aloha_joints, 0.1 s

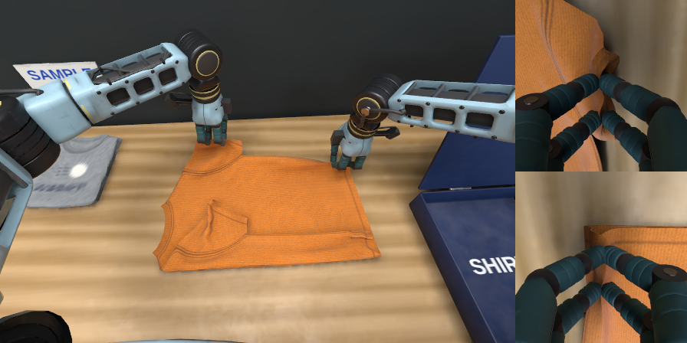R joints 99 34 -118 87 -87 61 42, 545 -168 846, 13 2 -99, -98 -17 -13, 0, tips 19 -2 131, 19 7 131, -19 7 132, -19 -7 132. L joints 79 33 -81 81 79 -91 -132, 546 155 894, 2 0 -100, 100 0 2, 0, tips 19 5 132, 19 -9 132, -19 -6 132, -19 8 132. Torso joints 669. Base. Head 6 54. Camera 127 7 1358, 58 6 -81, 10 -100 0
[1.376, 0.569, -1.413, 1.416, 1.381, -1.582, -2.311, 0.00, 0.019, 0.005, 0.132, 0.019, -0.009, 0.132, -0.019, -0.006, 0.132, -0.019, 0.008, 0.132, 1.724, 0.593, -2.067, 1.525, -1.513, 1.073, 0.741, 0.00, 0.019, -0.002, 0.131, 0.019, 0.007, 0.131, -0.019, 0.007, 0.132, -0.019, -0.007, 0.132, 0.669, 0.000, 0.000, 0.000, 0.100, 0.949]

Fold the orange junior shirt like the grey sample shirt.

[1.384, 0.605, -1.401, 1.502, 1.393, -1.611, -2.219, 0.00, 0.019, -0.026, 0.110, 0.019, 0.033, 0.098, -0.019, 0.035, 0.096, -0.019, -0.035, 0.097, 1.764, 0.619, -2.099, 1.592, -1.529, 1.047, 0.781, 0.00, 0.019, 0.026, 0.110, 0.019, -0.033, 0.097, -0.019, -0.034, 0.097, -0.019, 0.036, 0.096, 0.668, 0.000, 0.000, 0.000, 0.100, 0.947]
